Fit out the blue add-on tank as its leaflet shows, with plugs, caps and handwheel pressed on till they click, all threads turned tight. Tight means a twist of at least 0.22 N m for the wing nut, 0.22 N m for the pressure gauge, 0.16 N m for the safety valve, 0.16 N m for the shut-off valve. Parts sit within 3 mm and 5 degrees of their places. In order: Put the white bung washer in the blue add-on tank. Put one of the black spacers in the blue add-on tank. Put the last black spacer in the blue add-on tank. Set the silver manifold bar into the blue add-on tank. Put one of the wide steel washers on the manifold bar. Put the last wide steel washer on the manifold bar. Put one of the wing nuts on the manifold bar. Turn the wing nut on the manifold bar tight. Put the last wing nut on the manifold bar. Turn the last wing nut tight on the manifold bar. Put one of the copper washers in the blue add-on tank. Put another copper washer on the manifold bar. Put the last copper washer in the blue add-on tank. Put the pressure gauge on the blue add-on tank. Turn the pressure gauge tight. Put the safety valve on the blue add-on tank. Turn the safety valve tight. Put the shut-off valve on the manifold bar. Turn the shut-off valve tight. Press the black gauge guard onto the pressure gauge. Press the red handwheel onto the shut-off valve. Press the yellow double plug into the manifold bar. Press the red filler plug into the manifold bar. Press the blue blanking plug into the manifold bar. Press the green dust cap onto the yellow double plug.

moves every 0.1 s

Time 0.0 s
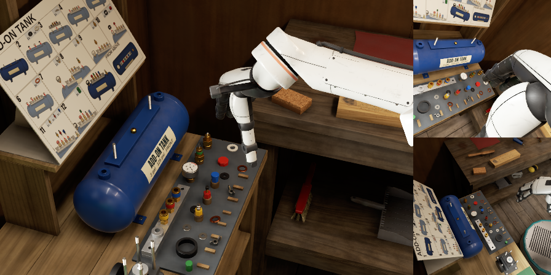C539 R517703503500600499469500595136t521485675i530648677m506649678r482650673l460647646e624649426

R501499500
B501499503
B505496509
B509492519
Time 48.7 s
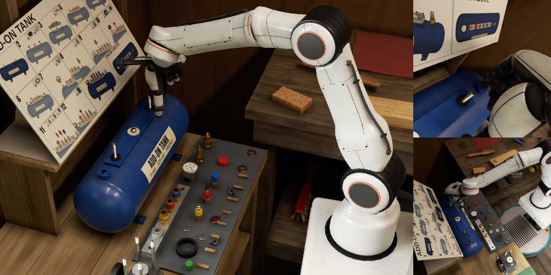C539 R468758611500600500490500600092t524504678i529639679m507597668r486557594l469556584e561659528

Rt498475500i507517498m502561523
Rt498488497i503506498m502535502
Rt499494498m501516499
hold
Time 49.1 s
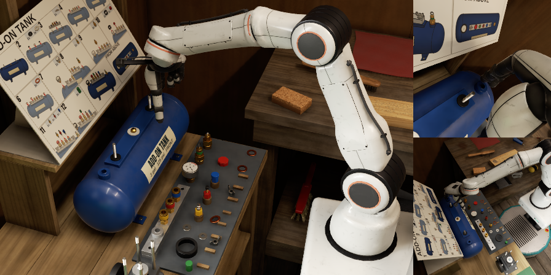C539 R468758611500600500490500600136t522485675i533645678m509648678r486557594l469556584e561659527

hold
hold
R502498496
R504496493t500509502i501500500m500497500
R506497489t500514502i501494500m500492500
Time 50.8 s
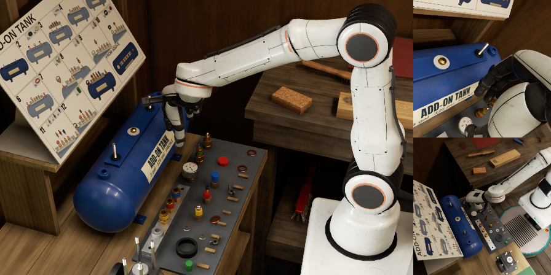C539 R483764579500600501476499597049t521530677i533601678m509600678r486557594l469556584e580650513

R509509474499493499500t500510500i500487500m500488500
R509510474499492500500t500510500i500494500m500495500
R509510473500491500500t500504500i500496500m500496500
R508510474500492500500t500504500
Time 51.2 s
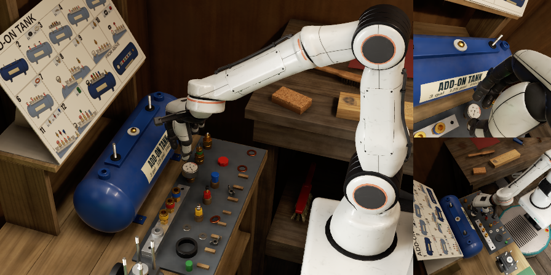C539 R486769567500600501464499593031t521540677i533592678m509592678r486557594l469556584e586649510

R506512474499492500500t500502499i500497499m500497499r500500499
R504513475499492500500t500502500i500499500m500499500r499500500
R503515475499492500500t500501500
R501516476499493500500m500501500r500500501
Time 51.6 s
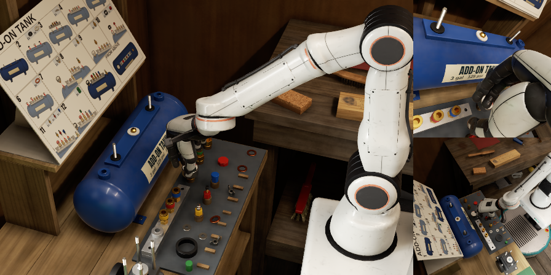C539 R488775557500600501453500588027t521542677i534590678m509590678r485557593l469556585e589649508

R498518477499493500500
R494519481499493500500
R491518486500494500500
R490516492500496500500
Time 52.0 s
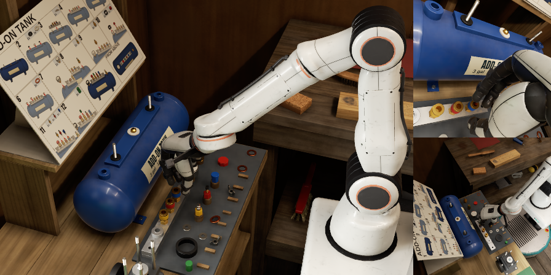C539 R484783550501600501445500584027t521542677i534590678m509591678r486557594l469556585e584650509

R489514496499497501500
R489511499499497501500
R490509501
R493508501500499501500
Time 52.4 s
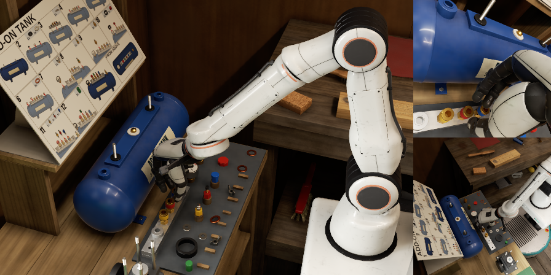C539 R480788550501600500442501582027t521542677i534590678m509591678r486557594l469556585e576651510

R496507500
R498506500
R500505499
R500503499501499500500
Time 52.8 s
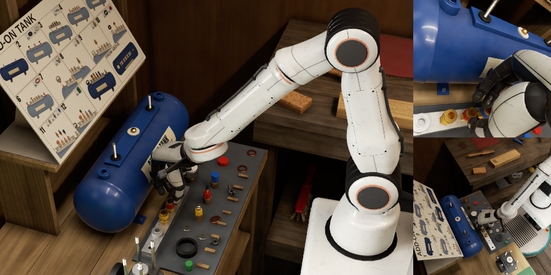C539 R479791550500600500442500581027t521542677i534590678m509591678r486557594l469556585e573652511

hold
hold
hold
R501507499
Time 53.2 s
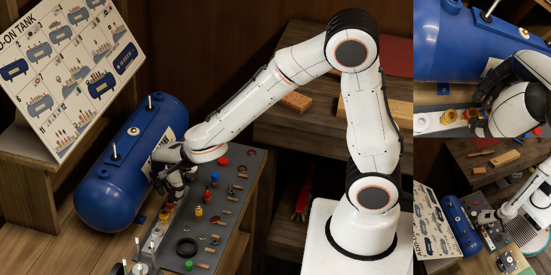C539 R478791550500600500441500581027t521542677i534590678m509591678r486557594l469556585e572652511

R501514499
R501515499500501500500
R501511499
R501510499
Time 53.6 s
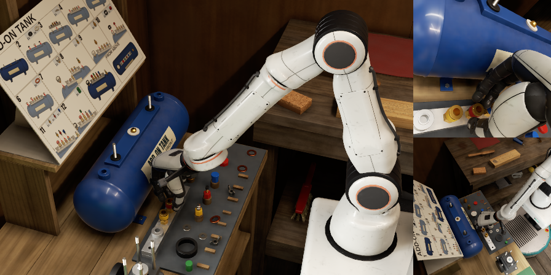C539 R479798550501600500442500581027t521542677i534590678m509591678r486557594l469556585e567654512

R501509499500501501500t500503500i500496500m500498501
R500505499500506501500t500506500i500494500m500496501
R500501499500512500500i500494500m500495500
R500499498500514500500t500505500i500493500m500494500
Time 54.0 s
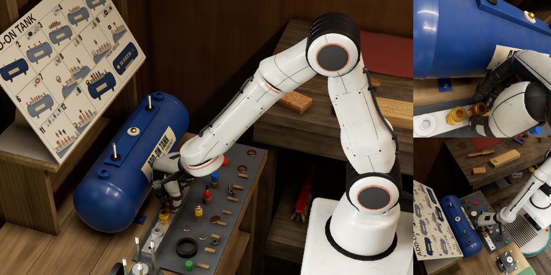C539 R478800550500600500452500588018t521546677i534585679m509587678r486557594l469556585e564655512

R501500498501513500500t500500499i500498500m500494500
R501500499501508500500i500499499m500498500
R502500499500503499500t502514496i499492497m499493496r500501498l501500499
Rt503528492i498487496m499489494r500500496l501500496
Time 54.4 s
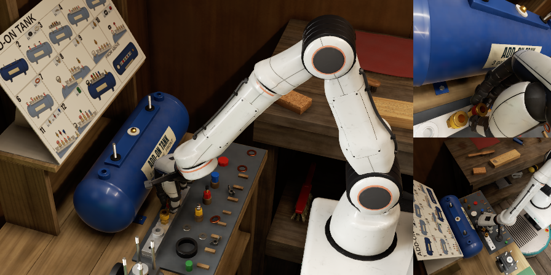C539 R478800550500600500462500592015t521547676i534582678m509584678r486557593l470556584e562656511

R501500499t504537487i497482494m499484492r500500496
Rr500500496l501501496
Ri496483493m498483492r500500496l501501496
Rm498483492r500500496
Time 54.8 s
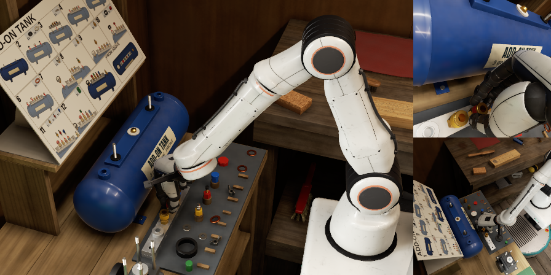C539 R478800550500600500461500592011t521549676i534580678m509585678r486557587l470557578e562656511

Rr500501496l500501497
Rr500501496l500501497
hold
R501499500i496486495r499501496l500501497
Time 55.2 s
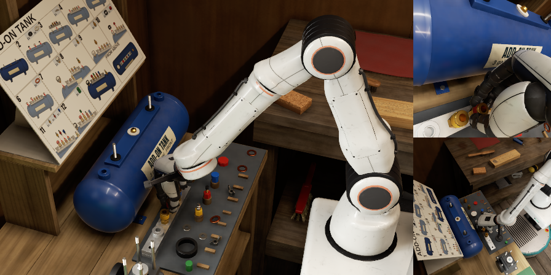C539 R478800550500600500461500592011t521550676i534579677m508585678r486558583l470558575e562656511

R501495500
R501491500
R500486499i497485494r500502499l500501499
R500482499
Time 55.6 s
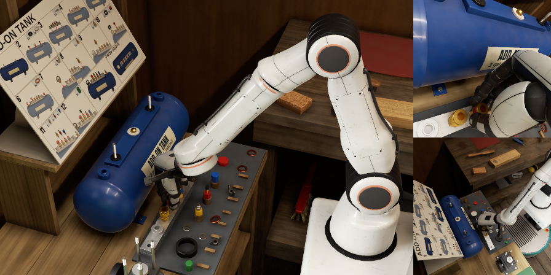C539 R479796550500600500462500592011t522550677i534580678m508584678r486559580l469559573e564655511

R500475499
R499469500r499502499
R497461503
R496456507499500500500
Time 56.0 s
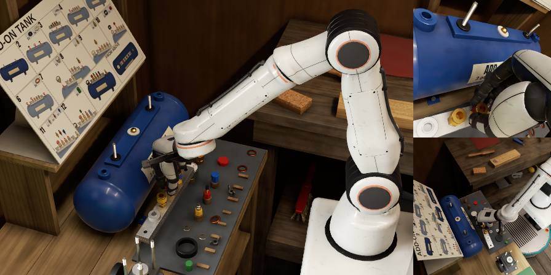C539 R478782551500600500462500592011t522550677i534580678m508584678r485561580l469560573e573652510

R494453512498500501500
R491452516
R489453520498500500500
R488455523t501533486
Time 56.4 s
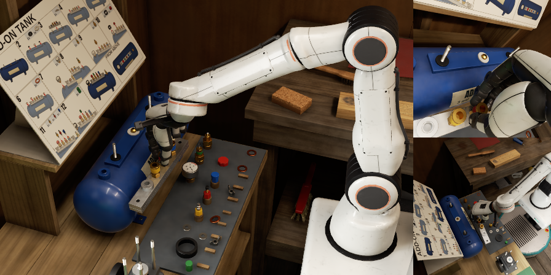C539 R473763559500600497462502592011t522550677i534580678m508584678r485561580l469560573e581650510

R487459525499500501500
R485460528499500501500
R484462530499500501500
R484465531499500501500
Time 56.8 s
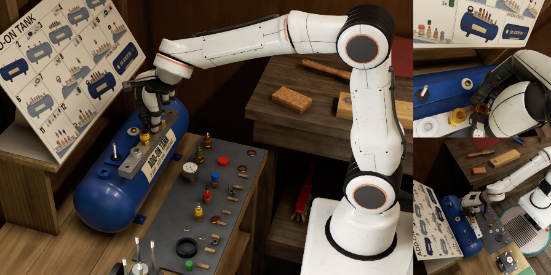C539 R466746572499600495462504592011t522550676i534580678m508584678r485561580l469560573e579651512

R483467533499500501500
R481470535499500501500
R482477534
R483483531500500501500
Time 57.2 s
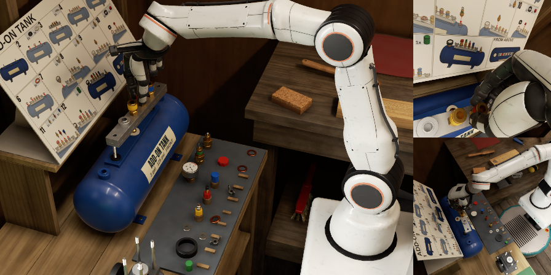C539 R458736588499600493461506592011t522550676i534580678m508584678r485561580l469560573e570653518

R488494523
R493503514
R497504505t500532487i496484493
hold
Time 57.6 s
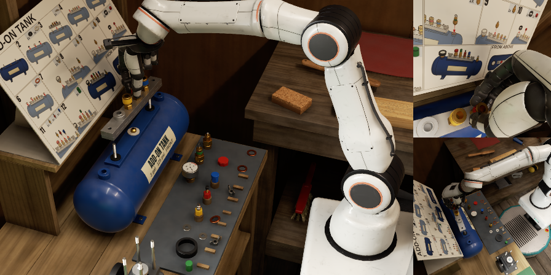C539 R454737594499600493461506592011t522550676i534579678m508584678r485561580l469560573e565656522

hold
R502498499500500501500
R501498499
hold
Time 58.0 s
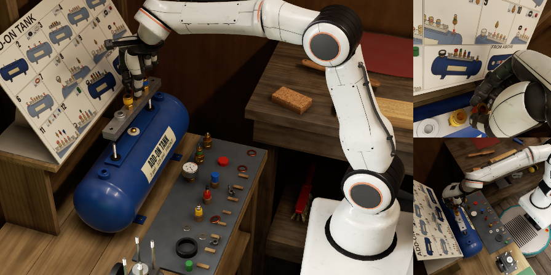C539 R455737594498600494461505592011t521550676i534579677m508584678r485561580l469560573e565656522

hold
hold
hold
R501497498499499501500
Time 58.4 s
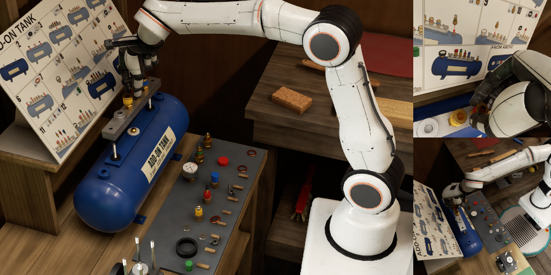C539 R455737594498600494461505592011t521550676i534579677m508584678r485561580l469560573e565656522

R500499498499498502500
R500501498499497502500
R500503498499497502500
R500505498499497502500
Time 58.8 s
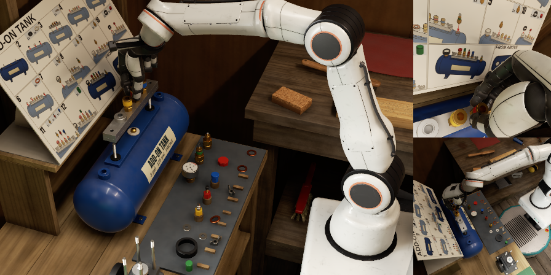C539 R454739593496600492457505590011t521550676i534579677m508584678r485561580l469560573e566655522

R500504499499497501500
R500503499499498501500
hold
hold
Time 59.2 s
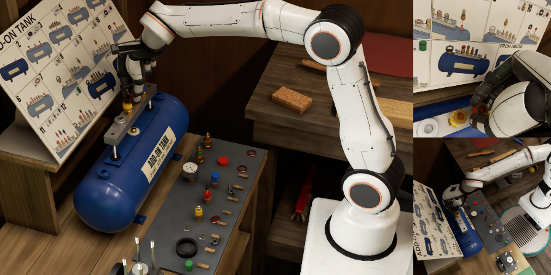C539 R454741593495600491455506589011t521550676i534579677m508585678r485561580l469560573e566655522

R501497498
Rt500533487i497485494
hold
R501498498
R501499498501500500500
